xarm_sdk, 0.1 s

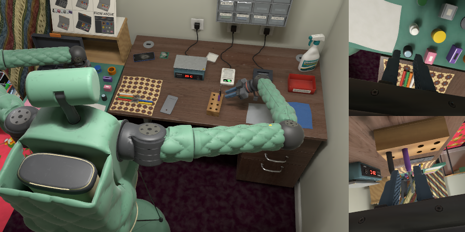R 701 -503 269, -1 81 -59, -100 -1 1, 23. L 624 288 334, 0 0 -100, 100 0 0, 23. Base. Camera -483 -491 1673, 57 15 -81, 19 -98 -5
right.set_servo_cartesian([700.9, -503.2, 269.2, 179.4, 53.7, -90.0])
right.set_gripper_position(175)
left.set_servo_cartesian([623.9, 288.1, 334.2, -179.9, 0.0, 90.2])
left.set_gripper_position(175)
base.move(0.0, 0.0, 0.0)

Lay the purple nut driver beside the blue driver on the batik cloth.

right.set_servo_cartesian([701.2, -496.8, 253.9, 179.6, 54.9, -89.9])
left.set_servo_cartesian([624.0, 288.0, 334.2, -179.9, 0.0, 90.2])
